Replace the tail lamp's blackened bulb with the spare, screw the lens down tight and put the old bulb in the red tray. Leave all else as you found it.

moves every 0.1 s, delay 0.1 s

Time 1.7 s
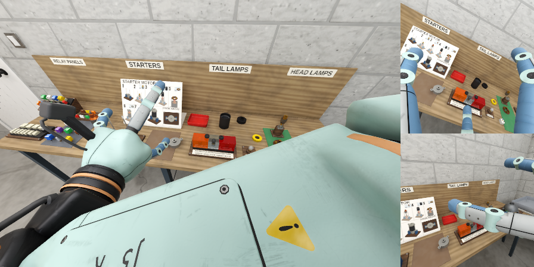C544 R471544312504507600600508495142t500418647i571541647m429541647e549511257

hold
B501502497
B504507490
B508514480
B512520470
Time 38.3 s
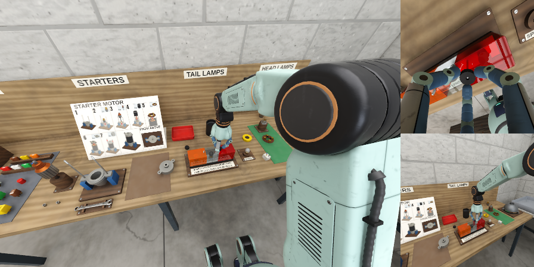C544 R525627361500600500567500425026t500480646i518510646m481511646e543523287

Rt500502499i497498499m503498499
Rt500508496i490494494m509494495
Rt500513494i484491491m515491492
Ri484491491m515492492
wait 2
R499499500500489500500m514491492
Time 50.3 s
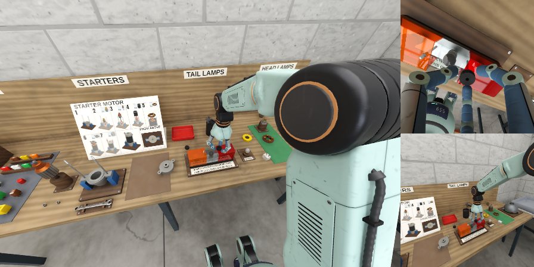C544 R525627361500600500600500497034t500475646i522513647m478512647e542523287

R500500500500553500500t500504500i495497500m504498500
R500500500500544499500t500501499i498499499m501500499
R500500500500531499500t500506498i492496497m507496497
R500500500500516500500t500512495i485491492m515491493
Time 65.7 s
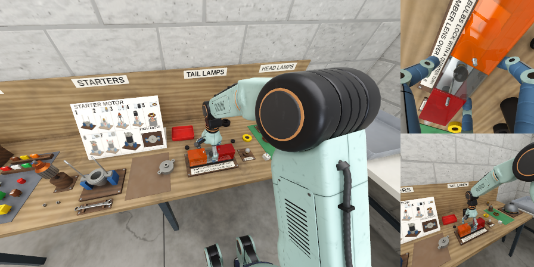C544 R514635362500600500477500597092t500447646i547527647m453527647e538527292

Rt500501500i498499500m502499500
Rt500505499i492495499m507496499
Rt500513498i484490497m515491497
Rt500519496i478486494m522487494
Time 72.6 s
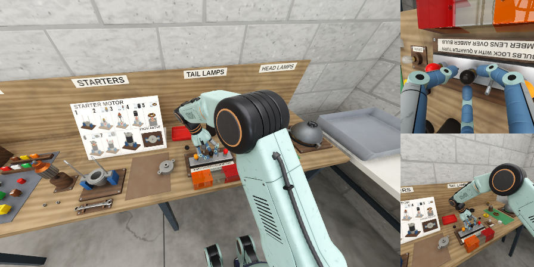C544 R514635359546588486416548525034t500475646i522513647m478513647e524540302

Rt500505500i495497500m504498500
Rt500504500i496498499m504497500
Rt500503499i495497498m504497498
Rt500509496i487493493m512493494
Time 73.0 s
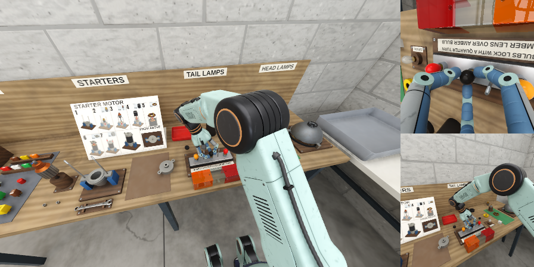C544 R514635359546588486416548525022t500481646i516509646m483509646e524540302

Rt500514493i481489489m518490490
hold
Rm516491491
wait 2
R500500500500496500500
R500500499500492500500
R500499499500488500500t500514493i481489489m517491490
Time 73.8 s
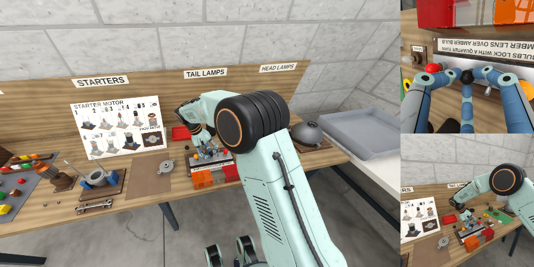C544 R514636359546588488415548522020t500482645i515509646m484509645e524539301

R500499499500485500500t500513494i483489490m516492491
R500499499500483500500m517492491
R500499500500483500500t500515493i483486489m520492489
R500500500500483500500t500516492i482484487m524491487
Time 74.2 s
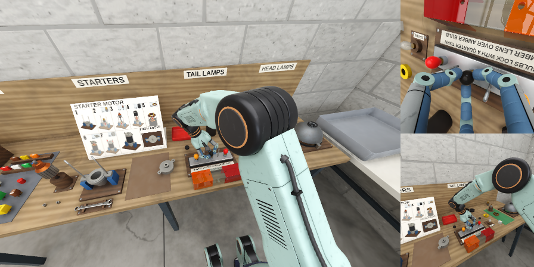C544 R514635359548588499412548502019t500482645i513511645m483507646e524535297

R500500500500482500500t500518490i480481484m526491484
R500499500500482500500i481481485
R500499500500482500500
R500499500500482500500i482480485m526493484
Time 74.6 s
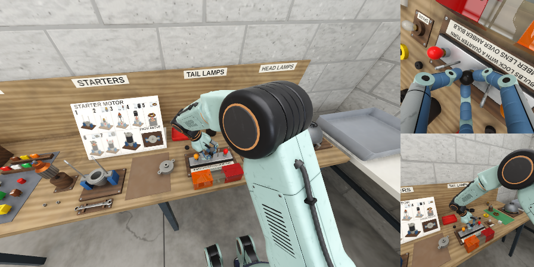C544 R514635359547588511415548480019t500483645i512511645m483506645e526531293

R500499500500482500500
R500499500500483500500
R501500499500483500500
R501500499500483500500i477483484m522490487
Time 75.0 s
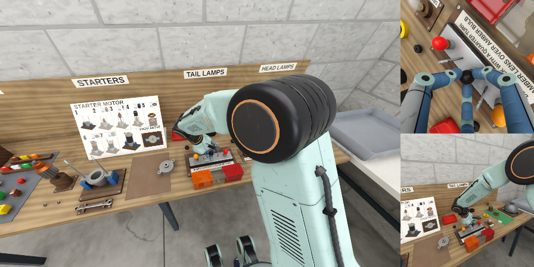C544 R514635359542588523423548458018t500483645i516508646m486509644e528527288

R501500499500484500500
R501500499500486500500
R501500499500490500500t500514493i481487488m516492491
R501500500500495500500t500505498i493495497m506497497
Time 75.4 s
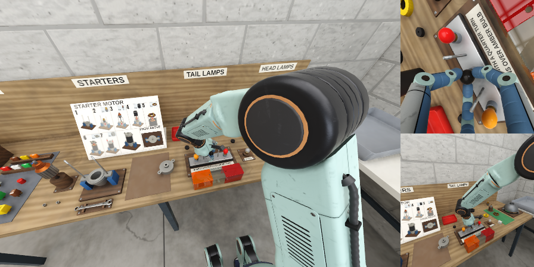C544 R514635358536588532434548442019t500483645i516508646m486509644e531525285

Rt500499500i501500500m499501500
Rt500497500i503501500m498502500
Rt500496500i503501500m498502500
hold
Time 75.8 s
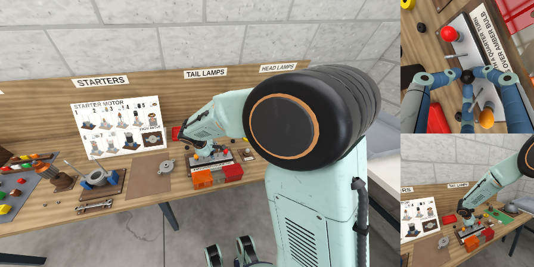C544 R515635358535588533436548440024t500480646i518509646m484510645e531524285

Rt500499500
hold
hold
R499500500500505500500
R499500500500511500500
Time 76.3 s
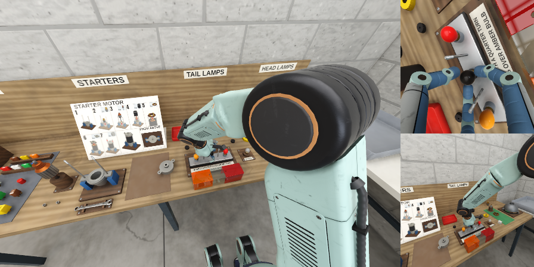C544 R515635358536588533435548441027t500478646i520510646m483511645e531525285

R499500501500517500500t500499500i502501500m499500500
R499500502500521500500t500498501i502502500m497500501
R499500502500523500500
R500501502500524500500t500498501m497501501
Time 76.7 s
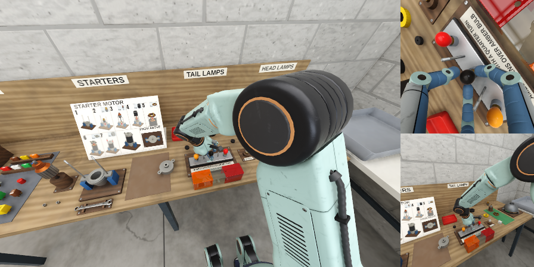C544 R514635359543588522422548461030t500477646i521511646m482511645e527529290

R500501502500523500500i500501500m498501501
R500500502500524500500t500499500i500501500m498501501
R500500501499523500500t500499500
R500500502499522500500
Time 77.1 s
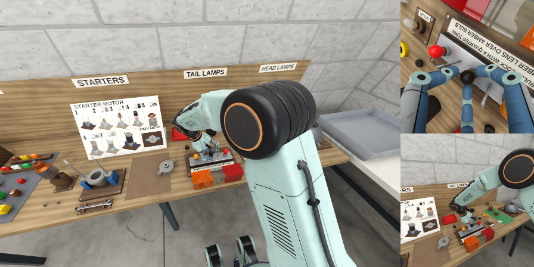C544 R514635359547588505413548491033t500476647i521512647m479512646e525534296

R500500502500519499500
R500500501500514499500t500505500i496498500m504497500
R500500500500507500500
Rt500505500i496498500m504497500
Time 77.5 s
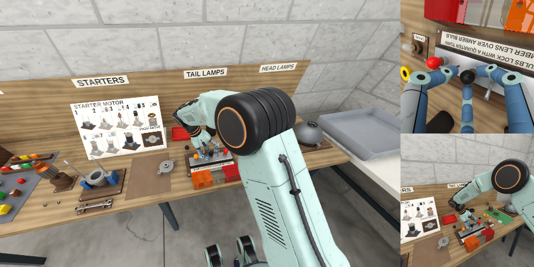C544 R514635359548588493413548513030t500478647i520512647m480511647e524538299

Rt500502499i497498499m503499499
Rt500509497i489494495m511494495
Rt500515493i482490490m519490490
R500500500500499500500t500512495i485491492m516491492
R500500500500496500500t500513493i483490490m517490490
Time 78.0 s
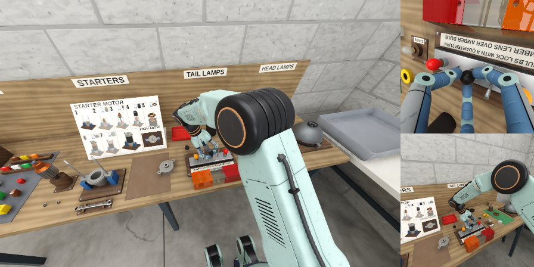C544 R514635359547588493413548513020t500483646i516509646m485509646e524538299

R500500499500493500500m518490490
R500500499500488500500t500514493i482490490
R500500499500484500500m519489489
R500500499500483500500t500514493i482489489m519489488
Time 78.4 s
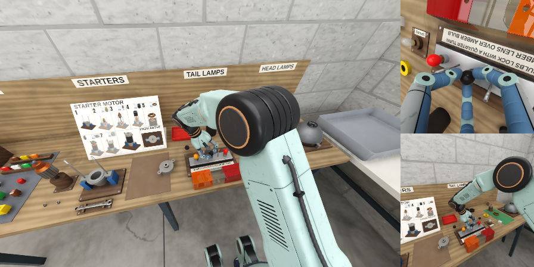C544 R514635359548588501412548498019t500483646i515509645m484509646e524535297

R500500499500484500500t500515493i481489489m520489488
R500500499500483500500t500515492
R500500499500483500500t500516492i480488488m521489487
R500500499500483500500
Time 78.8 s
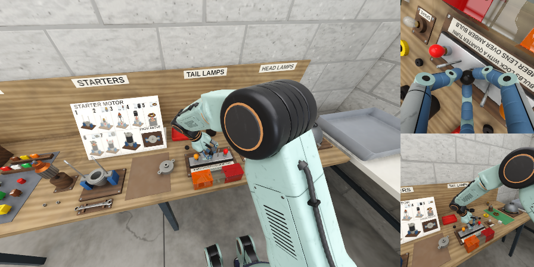C544 R514635359547588512415548479019t500483646i515509645m485508646e526532293

R500500499500483500500t500517491i479488487m522488486
R500500499500483500500
R501500499500484500500
R501500499500483500500t500518490i478487486m523488485
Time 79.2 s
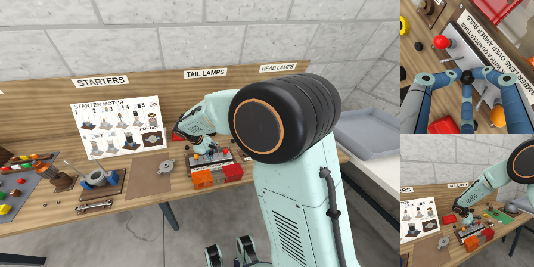C544 R514635359542588524424548455019t500483646i515509645m485508646e528527288

R501500499500484500500m523487485
R501500499500487500500i477487485m524487484
R500499499500490501500t500519490
R500498500
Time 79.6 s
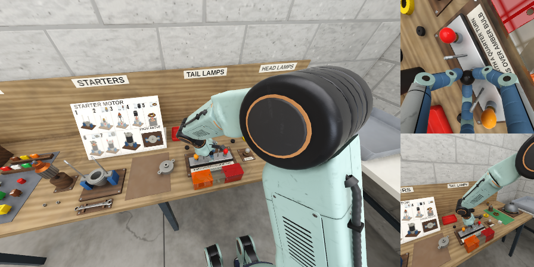C544 R514635358535588532435548441019t500483645i515509645m485509646e531524285

R501497500
R500497500
hold
R500500500
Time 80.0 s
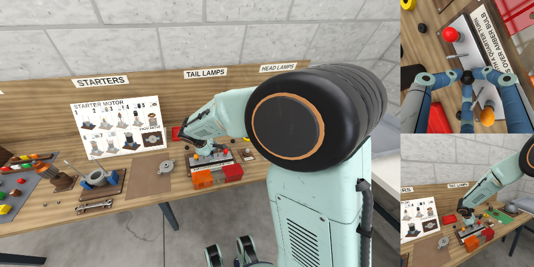C544 R515634358535588533435548440019t500483645i515509645m485509646e532524284

hold
R500498500
R500489500
R500478500
R500468500
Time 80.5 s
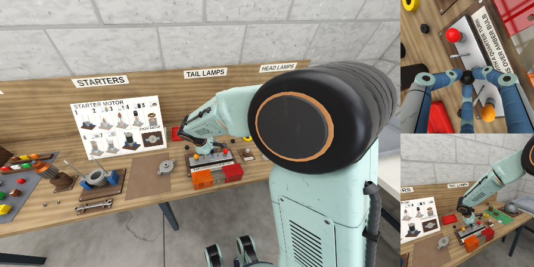C544 R515629358535588533435548440019t500483645i515509645m485509646e533522282

R498464502
R492471509502502504500
R485481518504505510500
R476491529505509517500
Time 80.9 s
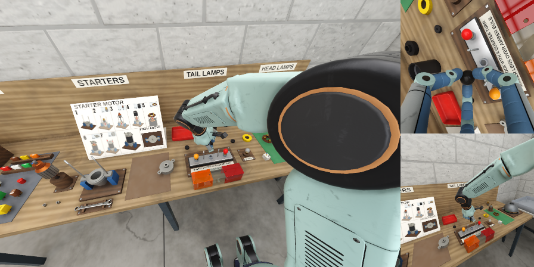C544 R511617362530589534430545444019t500483645i515509645m485509646e536520278

R469498537507511522500
R466502540507512524500
R465502540506512525500
R465502540505513525500
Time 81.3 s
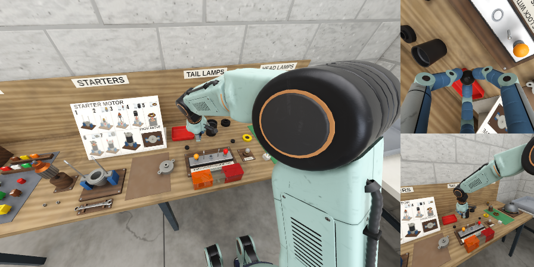C544 R496616379505592539410521461019t500483645i515509645m485509646e533525286

R465503541504513526500
R465503541503512527500
R465503542502512527500
R465506541501511526500
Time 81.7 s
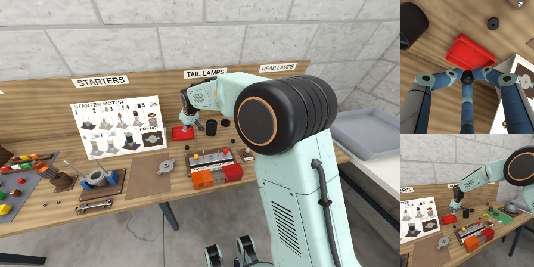C544 R482617394481588543403490477019t500483645i515509645m485509646e531530294

R466511539500511525500
R472523532500509521500
R481534522500506515500
R490534512500503509500
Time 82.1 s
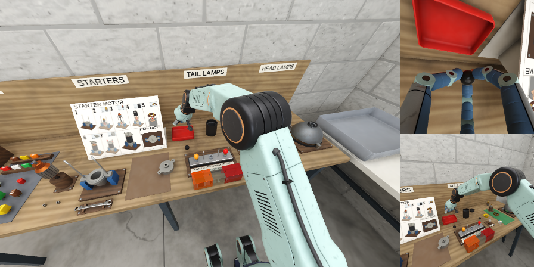C544 R467625410459578547410457492019t500483645i515509645m485509646e526545308

R496527504500501504500
R499514500
hold
hold
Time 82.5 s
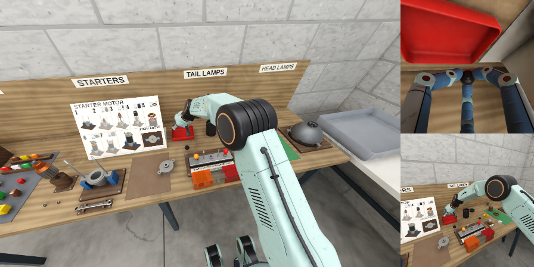C544 R466632411456577547411454493019t500483645i515509645m485509646e526549310

R501511502
R502522505
R502524505
R501520503
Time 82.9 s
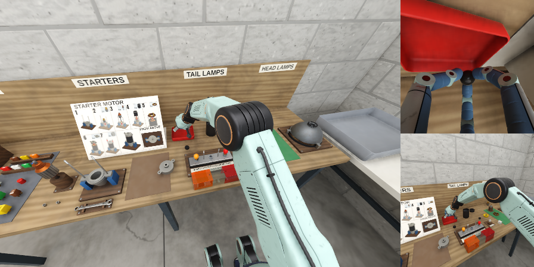C544 R467638413456577547411454493019t500483645i515509645m485509646e525551312

R501517501
R501513501t500514493i482489489m519490489
R501507500t500505498i494496497m507496497
R500502500t500499500i501501500m499500500
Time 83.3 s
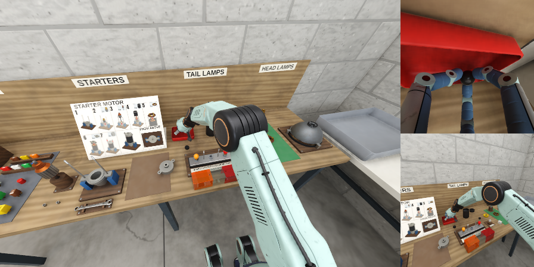C544 R467645413456577547411454493019t500483646i515509645m485509646e525556314

R500500500t500497500i502502500m497502500
Rt500495500i504502500m496502500
Rt500494500i505503500m495503500
Ri505502501
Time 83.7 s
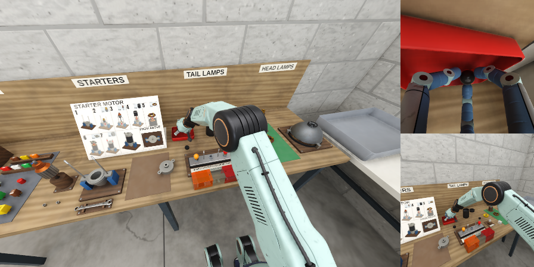C544 R467645413456577547411454493027t500479646i518511646m481511646e524556315

Rt500497501
hold
hold
hold
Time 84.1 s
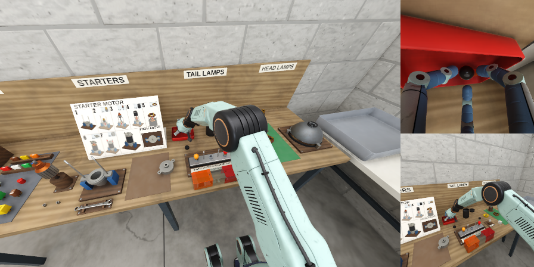C544 R467645413456577547411454493035t500475647i522513646m478513646e524556315

R500488500
R500475500
R500461500
R502452499t500498500i501501500m499501500
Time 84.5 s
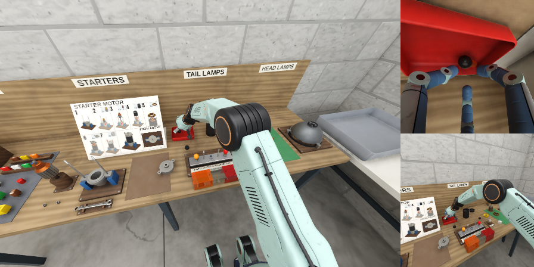C544 R467635413456577547411454493035t500475647i522513646m478513646e526551312

R510450496500499496500
R521456491501497492500
R533470486501495488500
R543484481501494485500
